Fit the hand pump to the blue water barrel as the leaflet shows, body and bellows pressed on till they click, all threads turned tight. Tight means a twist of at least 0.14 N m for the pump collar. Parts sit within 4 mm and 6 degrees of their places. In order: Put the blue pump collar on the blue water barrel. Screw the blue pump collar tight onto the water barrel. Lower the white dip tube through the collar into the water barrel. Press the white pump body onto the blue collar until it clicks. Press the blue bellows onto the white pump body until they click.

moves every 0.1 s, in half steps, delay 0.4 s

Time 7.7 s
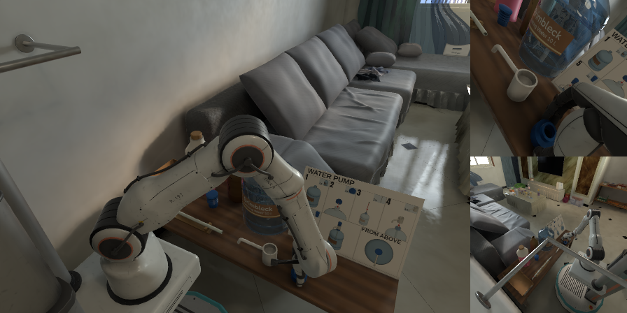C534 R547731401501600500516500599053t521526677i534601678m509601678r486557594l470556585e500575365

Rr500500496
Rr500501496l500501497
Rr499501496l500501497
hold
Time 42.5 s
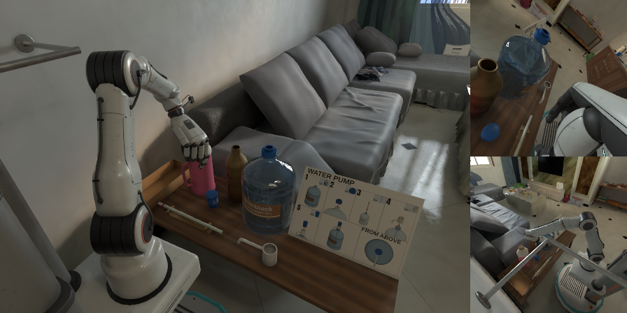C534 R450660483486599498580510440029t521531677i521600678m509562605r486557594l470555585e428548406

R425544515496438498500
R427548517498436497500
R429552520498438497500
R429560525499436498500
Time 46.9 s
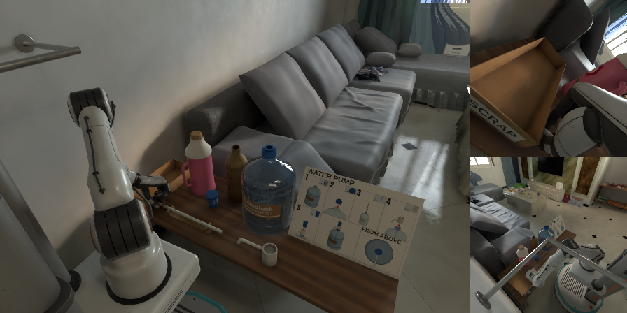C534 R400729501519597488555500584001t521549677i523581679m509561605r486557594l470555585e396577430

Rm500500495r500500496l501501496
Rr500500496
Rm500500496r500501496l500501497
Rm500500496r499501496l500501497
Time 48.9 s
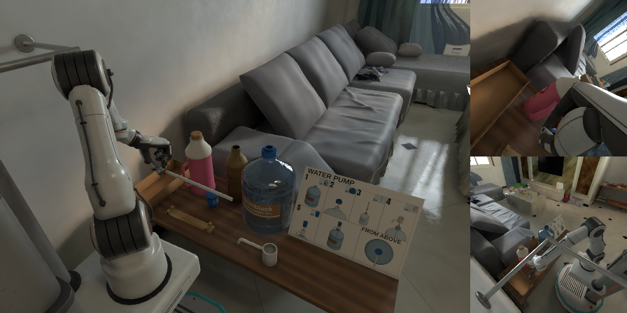C534 R413674498518598489554499584000t521551676i523578678m509564590r486560580l469559572e413547401

R547380487514498527500
R547382487514498527500
R547384487515498529500
R545392488515498531500
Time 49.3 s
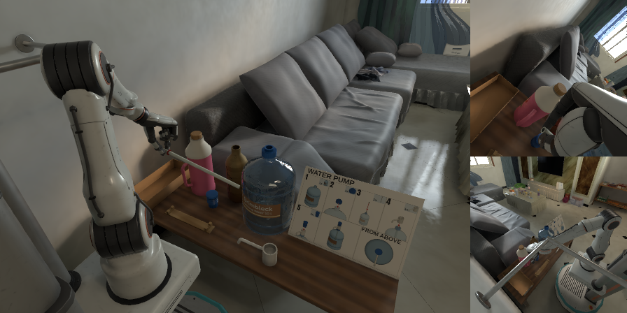C534 R421649496505600496553501585000t521551676i523578678m509564590r486560580l469559572e423538381

R545398488515498531500
R548400488516498530500
R550402487516498530500
R552402488516498533500
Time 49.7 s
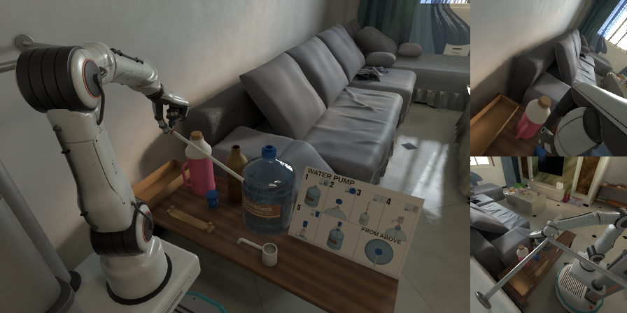C534 R430623494484598508551502586000t521551676i523578678m509564590r486560580l469559572e427536360

R556402486516496533500
R559402486518496533500
R561404487518496533500
R566410486517498535500
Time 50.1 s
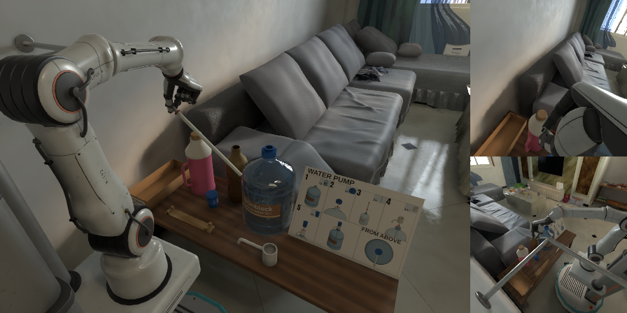C534 R439601492461590519549503587000t521551676i523578678m509564590r486560580l469559572e424537350

R572414484517498535500t506534486m500500499r500501499
R578416482517496535500
R585422482517496535500
R594430481516496533500
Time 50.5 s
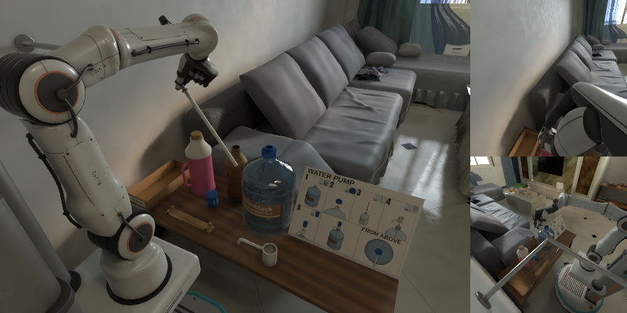C534 R451579490440575529546503589000t521551676i523578678m509564590r486560580l469559572e421537353

R601438481515496531500
R607448479515496531500
R612458478513496530500
R616470478512498528500
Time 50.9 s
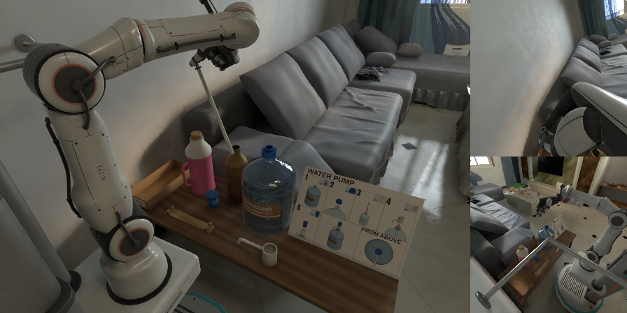C534 R468560486424554536544502590000t522551676i523578678m509564589r486561579l469559572e427536362

R620478477510498525500
R620490477507498517500
R616500478
R606514480
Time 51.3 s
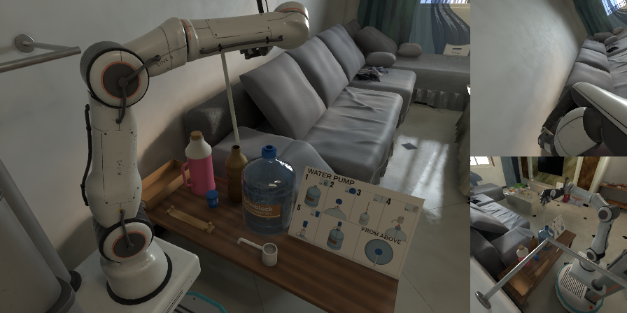C534 R491547482414533539542500591000t522551676i523578678m509564589r486561579l469559572e443538372

R587524485
R558526492
R525522497500500503500
R503512500
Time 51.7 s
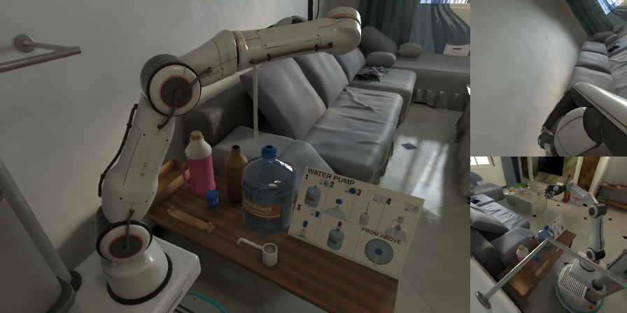C534 R517544477411524540541500591000t522551676i523578678m509564589r486561579l469559572e465547379

hold
hold
hold
hold
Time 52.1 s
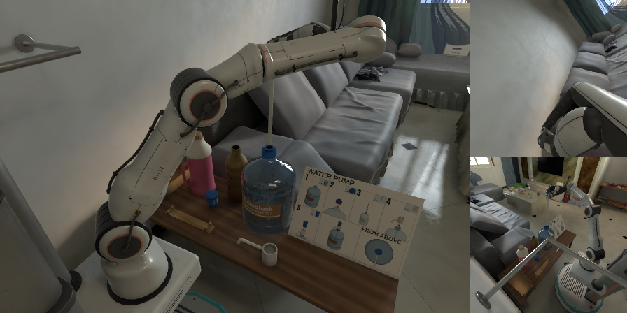C534 R528548475411523539540500591000t522551676i523578678m509564589r486561579l469559572e478555382

hold
R494498499
R493498497
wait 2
R497498500
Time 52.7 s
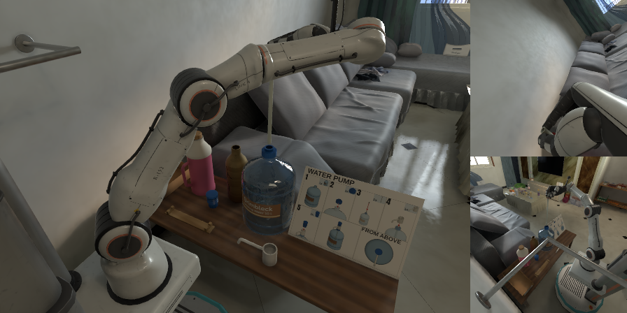C534 R528549475411523539541501591000t522551676i523578678m509564589r486561579l469559572e478555382

hold
R497500500
R498502497
R500506497
R500510497
R499514498
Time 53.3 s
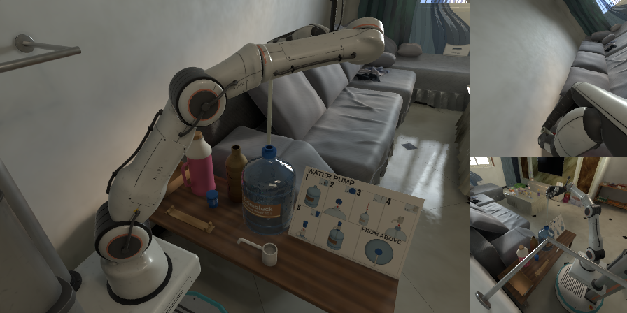C534 R527549475411523539541501591000t522551676i523578678m509564589r486561579l469559572e477554382

R498514497
R498512497
R499508498
R497504500
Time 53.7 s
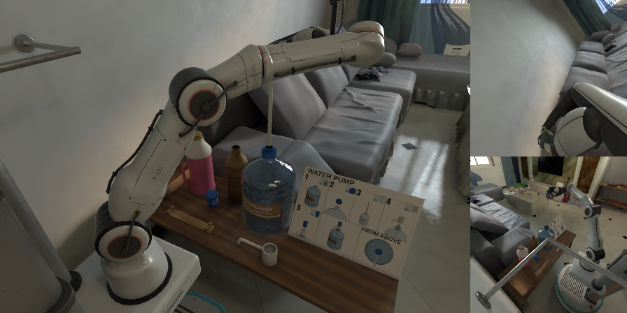C534 R528551475411523539541501591000t522551676i523578678m509564589r486561579l469559572e477554382

hold
hold
hold
hold
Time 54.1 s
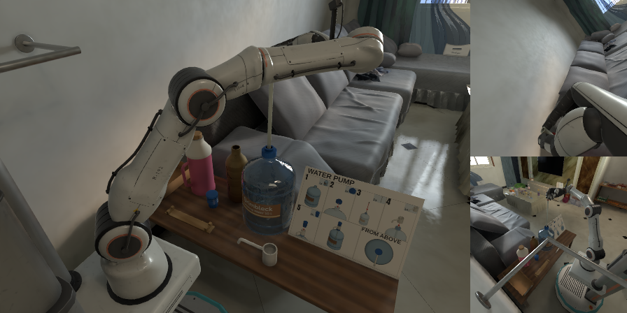C534 R528554475411523539541501591000t522551676i523578678m509564589r486561579l469559572e477554382

hold
R498496497
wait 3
R497504500
R500512500
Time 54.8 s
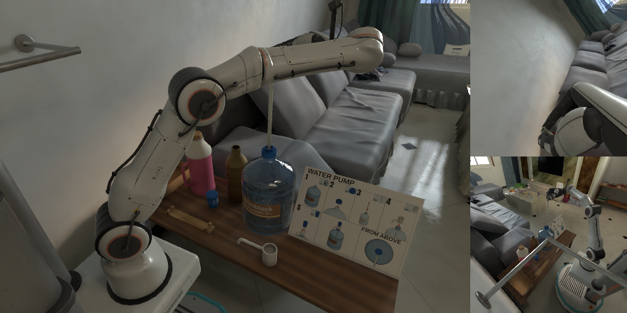C534 R528554475411523539541501591000t522551676i523578678m509564589r486561579l469559572e477554382

R499514498
R499512498
R497506500
hold
R496498498
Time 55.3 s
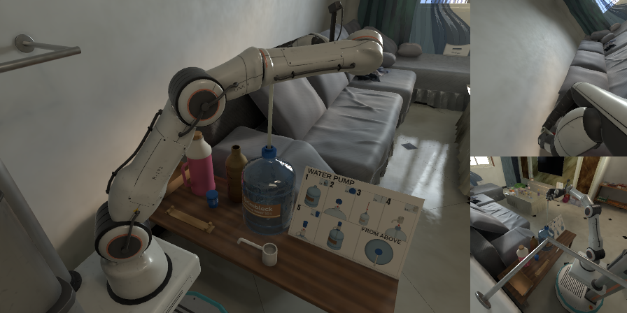C534 R528556475411523539541501591000t522551676i523578678m509564589r486561579l469559572e477554382

hold
R498500497
R497516500
R497536500
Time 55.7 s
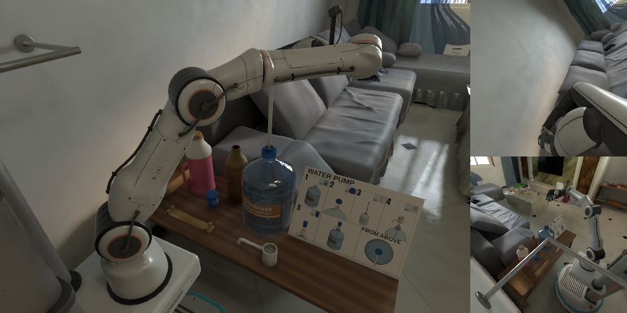C534 R528557475411523539541501591000t522551676i523578678m509564589r486561579l469559572e477554382

R496566501
R496592501
R496606501
R496610501
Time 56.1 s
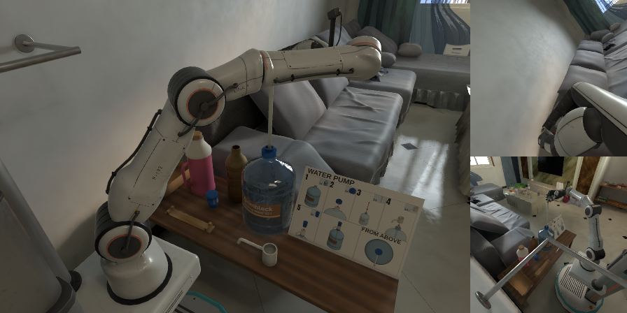C534 R528560475411523539541501591000t522551676i523578678m509564589r486561579l469559572e477554381

R496610501499500498500
R496612501
R496614498
R496610498
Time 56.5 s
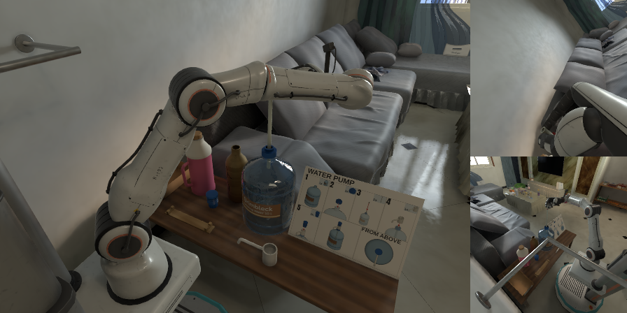C534 R528580475411522540541501591000t522551676i523578678m509564589r486561579l469559572e477554382

R497610500
R497608500499500498500
R497594500
R496582498
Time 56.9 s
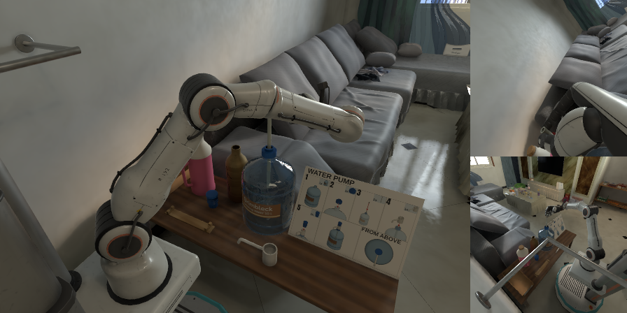C534 R527605476411523540541501591000t522551676i523578678m509564589r486561579l469559572e482558384

R496566498499500498500
R497552500
R497534500
R497520500
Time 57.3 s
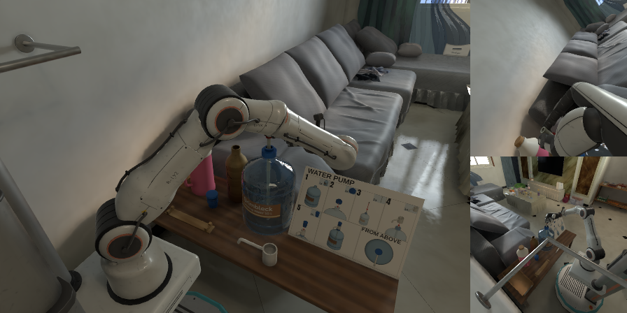C534 R527628476411523539541501591000t522551676i523578678m509564589r486561579l469559572e488565387

R497512500
hold
hold
R497496500t504526490i505474489
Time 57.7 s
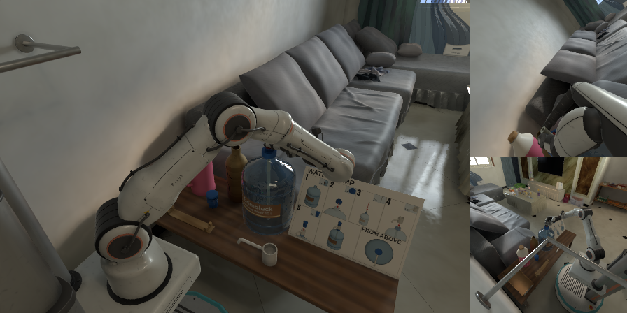C534 R527638476411523539541501591000t522551676i523578678m509564589r486561579l469559572e492570388

Rt501509497i501491497
R497496500t500499500i499500500
Rt498498500i495501499
R497496500t500498500i499502500
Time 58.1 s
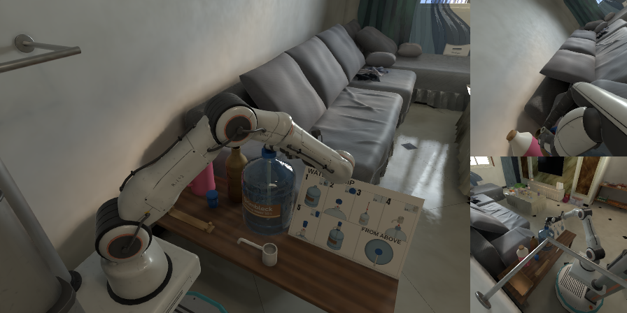C534 R527639476411523539541501591000t522551676i523578678m509564589r486561579l469559572e493571388

Rt500498500
Rt500495500i499507500m500499503r500499502l500499502
R499496498t500490500i498513499m500500503r500496504
R504484495t500485500i499517500m500499510r500499507l501497508
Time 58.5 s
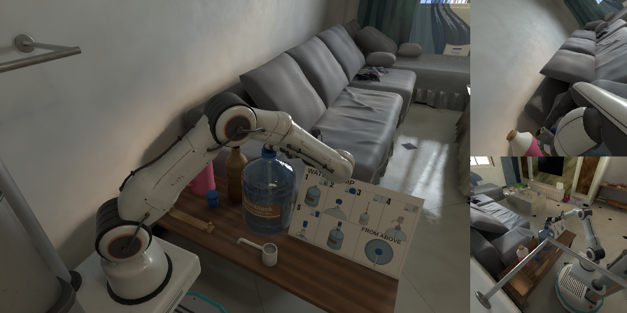C534 R527639476411524539541501591002t522549676i523580678m509564589r486561579l469559572e492571388

R511470492t500483500i499519500m500499506r500499505l501498505
R531452485t500482501i500518501m500500504r500499509l501498508
R546442478i500513500m500498506r500499507l501499506
R547452477t500493500m499500507r500499506
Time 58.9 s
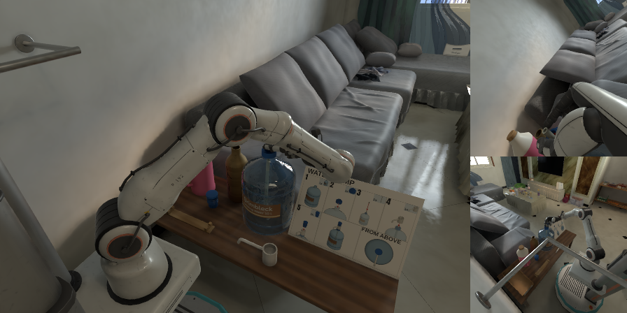C534 R527638476411523539541501591013t522542676i522590677m509563592r486558582l468558574e492571388

R533474484i500503500m499500507
R514488492
Rm500500501r500500501
hold
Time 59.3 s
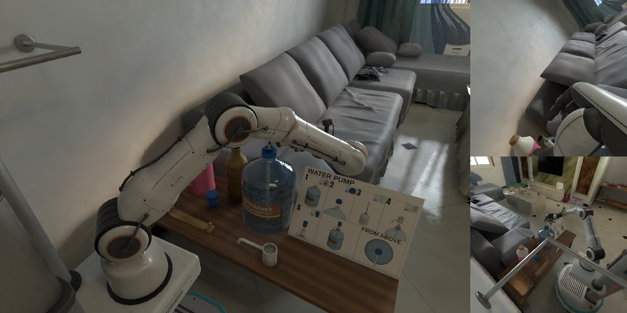C534 R535628472411524539541501591042t522522677i522610678m509561601r486557592l470555583e493570386

hold
hold
Ri500501500
Rt499494501i501507501m500500509
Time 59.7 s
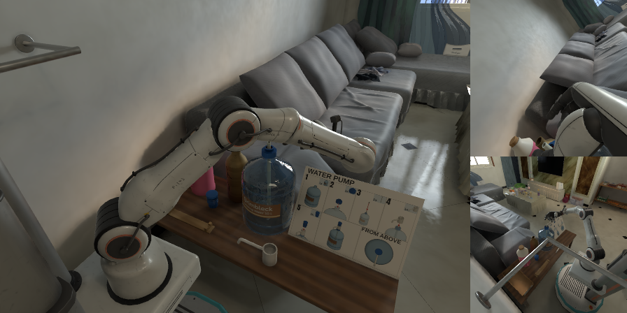C534 R538626471411524539541501591044t522521676i522612678m508562605r486557593l470555584e494572385

Rt499482502i505519502m499509536
Rt500474501i509530500m498544564
Rt501474499i506523499m501578561
Rt501480497i504512498m504578536
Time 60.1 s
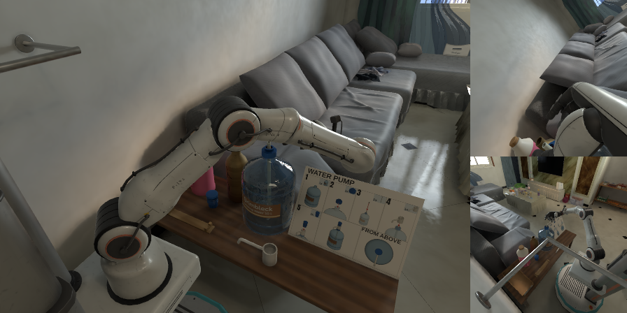C534 R538626471411523539541501591045t522521676i522613678m509562605r486557594l470555584e494572385

Ri503506498m500546508
R499498498m500518499
Ri501503499
Rt500501500i501501500m500498500
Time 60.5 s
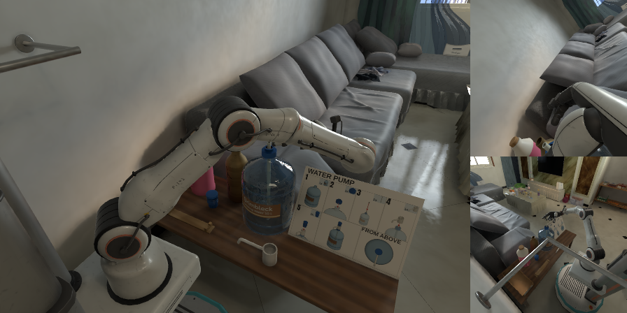C534 R538626471411523539541501591117t521492677i530644679m508618677r486557594l470555584e494572385

R495500489t500506501i501495500m500490500
R490504475t500512501i500489500m500488500
R482516447495502493500t499515501i500490500m500488500
R473528419490506485500t499513500i500491499m500488500
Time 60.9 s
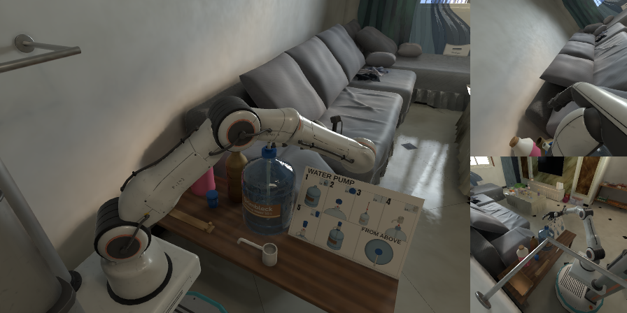C534 R538626471411523539541501591136t522485675i533645678m509648678r486557594l470555584e494572385

R467538401484508477500t499512500i500489500m500488500
R463546399479508470500t500512500i500489500m500488500
R464554403476508466500t500505500i500495500m500495500
R465562408475510464500t500504500i500496500m500496500
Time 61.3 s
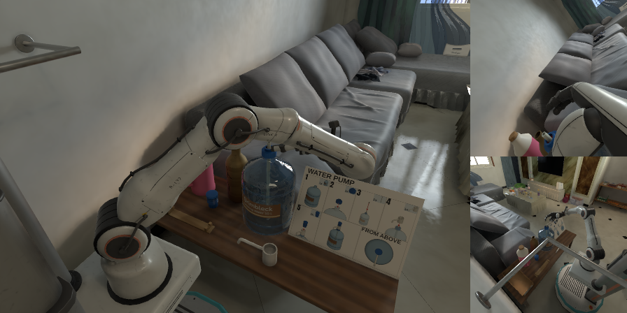C534 R536629463413527540542502591114t522499677i534635678m509634678r486557594l470555584e493569382

R467572414473510461500t500501500i500499500m500499500
R467578421470512460500t501511500i500494500m500494499r500501498l500500498
R469586431470512460500t500502500i500498500m500499500r499500500l500500501
R470594440471512459500t500509500i500495500m500495500r500500499l500500499
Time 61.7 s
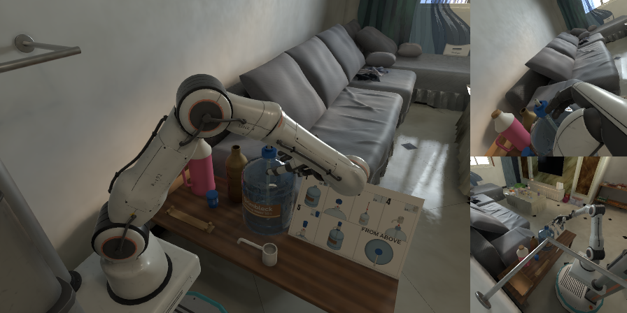C534 R530642442425551542551505586091t521510677i533624678m509622678r486557594l470555584e481555372

R475600454473510461500t500496500i500501500m500502501r500500501l501500501
R479606466471510462500
R485602481474510467500t500495500m500503500
R490594492479510470500l500500501
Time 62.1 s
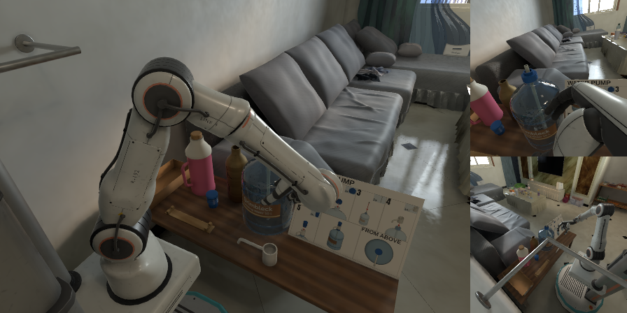C534 R524661425447577536561506579081t522516677i533619678m509618677r486557593l469555584e466545366

R493586500483508475500
R495574503486506480500
R496568505490504485500
R497564507492504489500
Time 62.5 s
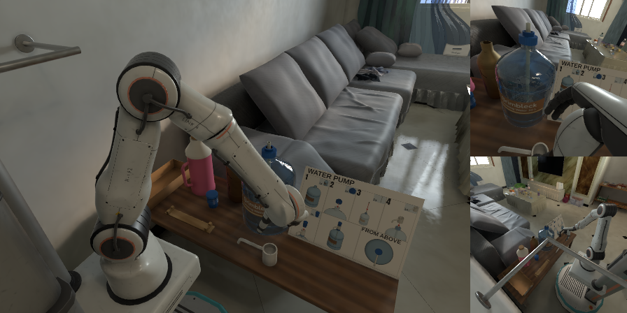C534 R522684418471593524569503573085t521513677i533620678m509620678r486557593l470555584e460543367

R499556506
R501542504498500497500
R502524503
hold
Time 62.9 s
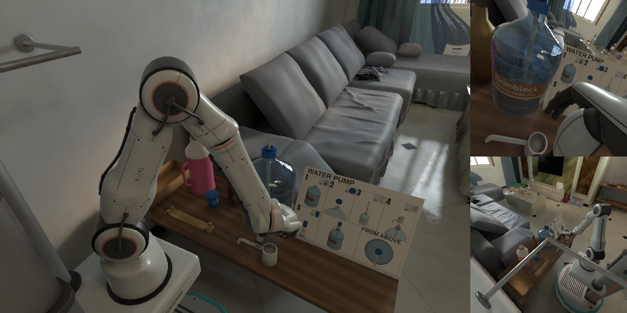C534 R522700419483597517572501570086t521513677i533620678m509620678r486557594l470555585e467546371

hold
hold
hold
hold
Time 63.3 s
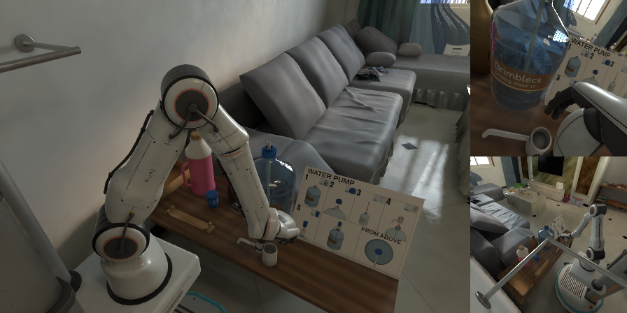C534 R522708419485598515572500569086t521513677i533620678m509620678r486557594l470555585e474551374

R500500500
hold
R501500502
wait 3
R499506498t500504500i500496500m500496500
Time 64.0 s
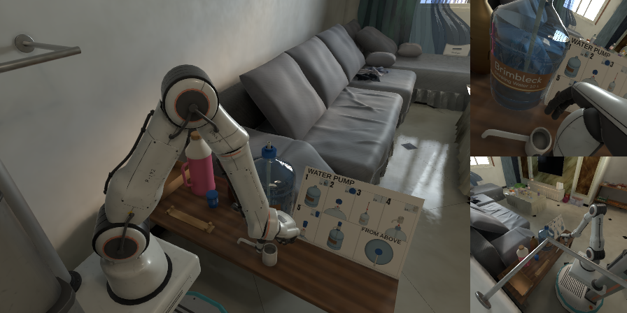C534 R522708420485598515572500569086t521513677i533620678m509620678r486557594l470555585e475551374

R500518500t500505500i500495500m500495500
R502534499m500495500
R502546499t500504500i500495500m500495500
R502550499t500504500i500495500m500495500
R500546500i500495500m500495500
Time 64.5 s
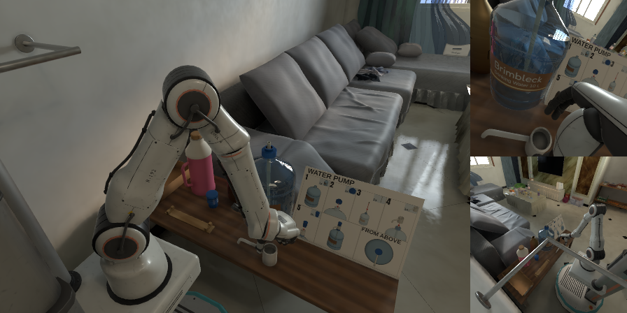C534 R522710420485598515572500569082t521515677i533618678m509618678r486557594l470555585e475551374

R499534498500502497500t500504500i500495500m500495500
R499520498t500504500i500495500m500495500
Rt500504500i500495500m500495500
R500500500t500504500i500495500m500495500
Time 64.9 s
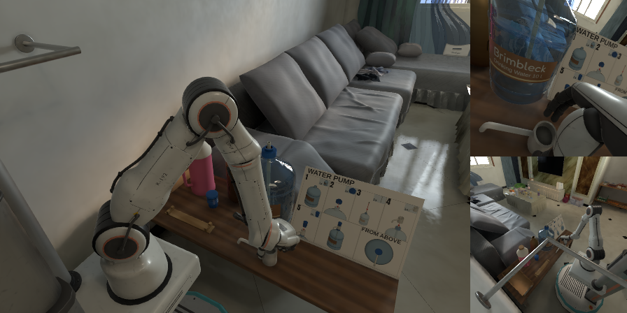C534 R523718420485598515572500569072t522519677i533613678m509613678r486557594l470555585e484558376

Rt500504500i500495500m500495500
Rt500505500i500494500m500495500
Rt500505500i500494500m500495500
Rt499505500i500494500m500495500
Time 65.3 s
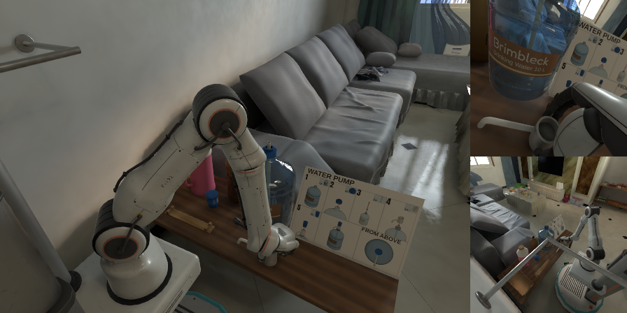C534 R523724419486598516573499569060t522524677i533606678m509606678r486557594l470555585e488562377

Rt500508499i500496499m500497499l500500499
Rt501524494i499490497m500490496r500500497l500501497
Rt503540488i498483495m500483493r500500496l501501496
Rt504544486i497479494m499480492r500500496l501501496
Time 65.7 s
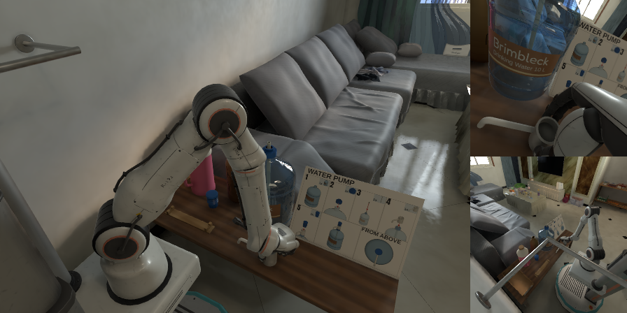C534 R523724420486598515573499569051t522528677i534600678m509601678r486557594l470555585e488562377

Ri497477494m499478492r500500496l501501496
Rr500500496
Rr500500496l501501497
Rr499501496l500501497
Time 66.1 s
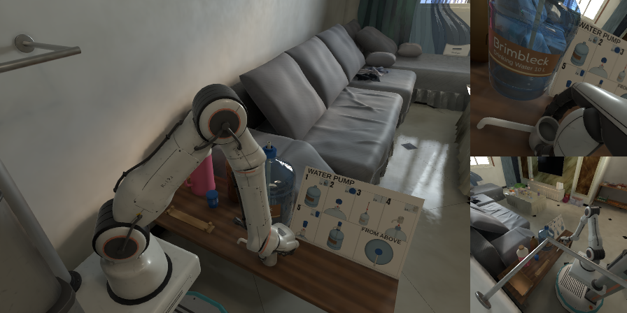C534 R523724420486598515573499569047t521531676i534599678m509600678r486557590l470556582e488562377

hold
Rr500501496l500501497
R500496500
R500484500r500501497l500501497
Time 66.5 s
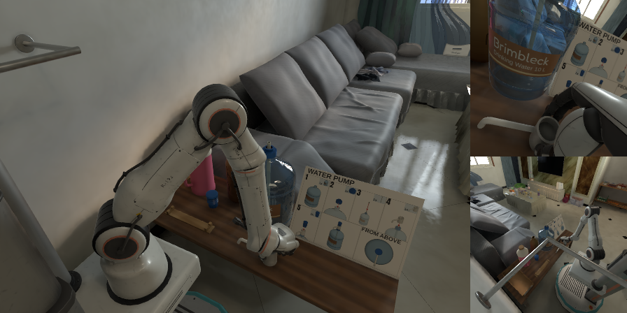C534 R523724420486598515573499569046t522531676i534599678m508600677r486557586l470557577e488562377

R499468498500498500500
R500446500500494500500r499502498
R501430502500488500500
R501418504501482502500
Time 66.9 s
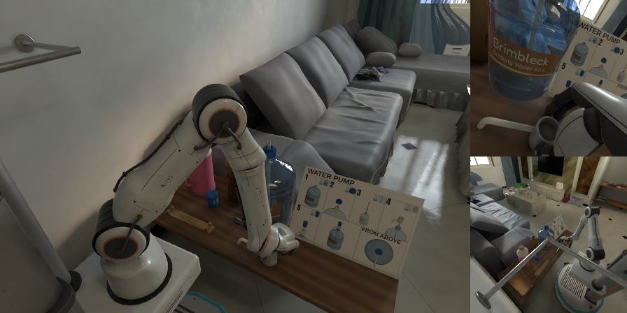C534 R523723420486598515573499569046t522531676i534599678m508600677r486558582l470559574e488562377

R500416503501480502500
R501416504501478502500
R501416509500474503500
R504412512500470503500
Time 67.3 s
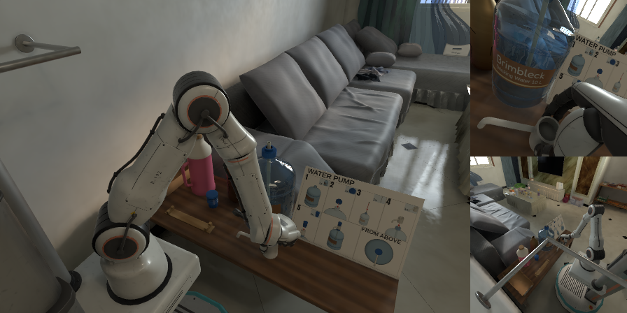C534 R523711420486598515568499573046t522531676i534599678m508600677r486560580l469559573e480555375

R503408515501466502500
R502396520501460502500
R500388524500456503500
R503382529500454503500
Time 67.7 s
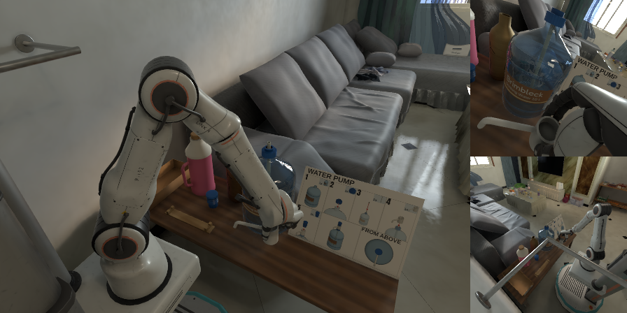C534 R523693421483598512554499584046t522531676i534599678m508600677r486560580l469559572e466546371

R504382534501452504500
R504384541501450504500
R504386544501450504500
R503388549501450504500
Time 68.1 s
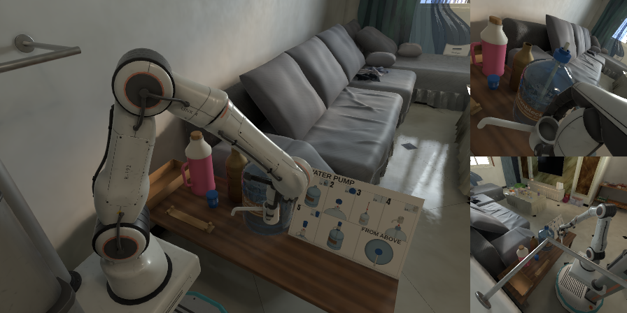C534 R523670426481598506526499596046t522531676i534599678m508600677r486560580l469559572e457542370

R504390555501452504500
R505396563501454504500
R503400571501456504500
R503412581500460503500
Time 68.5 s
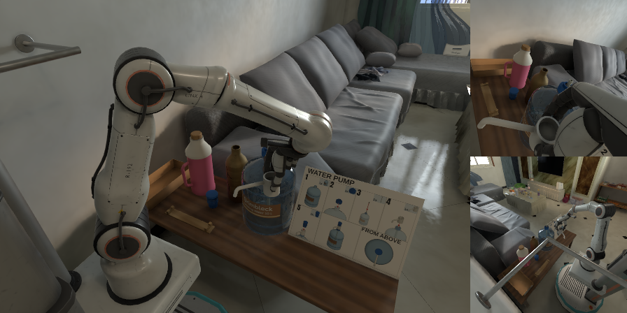C534 R524645434480598499489499599046t522531676i534599678m508600677r486560580l469559572e456542372

R504426590500464503500
R505448594500468503500
R505470594501472502500
R502492587501480502500
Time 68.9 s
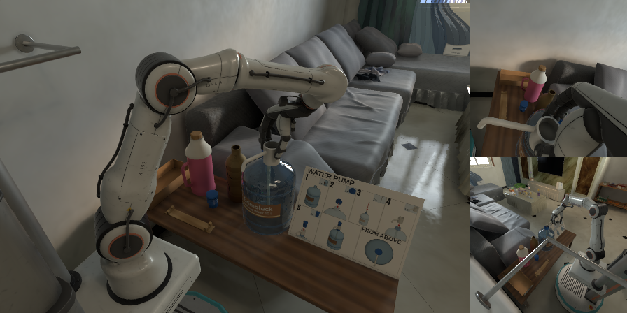C534 R525623447481598492457499590046t522531676i534599678m508600677r486560580l469559572e463546379

R500512570
R500522549
R500520524503500500500
R500514510
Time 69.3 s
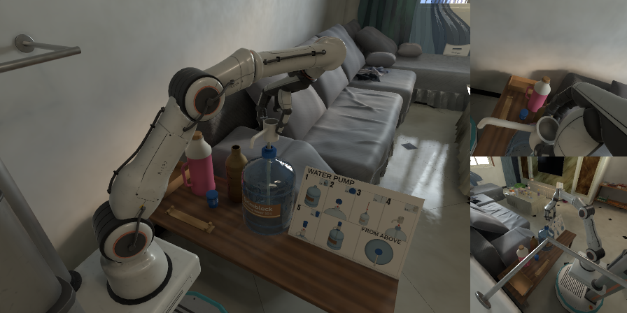C534 R526613467483598487438500578046t521531676i534599678m508600677r486560580l469559572e475557394

hold
hold
hold
hold
